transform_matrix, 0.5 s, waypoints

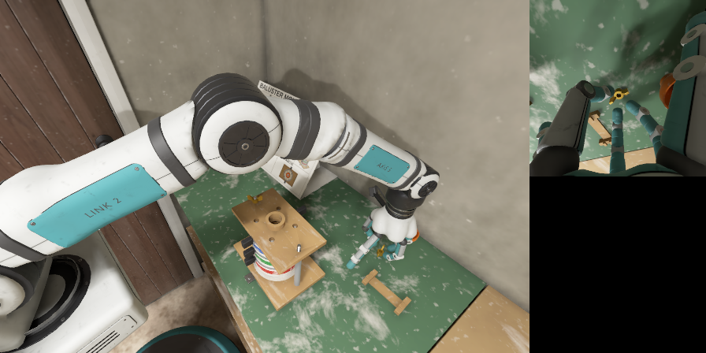R 682 -296 35, 0 0 -100, 6 -100 0, 28, tips 0 -22 147, 113 -37 129, 13 18 146, -13 18 147, -113 -37 129. Base. Camera 207 -376 645, 50 56 -66, 71 -70 -6
matrix: 0.998 0.061 -0.001 0.682 0.061 -0.998 0.004 -0.296 -0.001 -0.004 -1.000 0.035; gripper: 0.028; thumb: 0.000 -0.022 0.147; index: 0.113 -0.037 0.129; middle: 0.013 0.018 0.146; ring: -0.013 0.018 0.147; little: -0.113 -0.037 0.129
base: 0.000 0.000 0.000

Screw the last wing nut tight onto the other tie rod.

matrix: 0.998 0.061 0.000 0.683 0.061 -0.998 0.004 -0.297 0.000 -0.004 -1.000 0.015; thumb: 0.000 -0.021 0.146; middle: 0.013 0.017 0.147; ring: -0.013 0.017 0.147
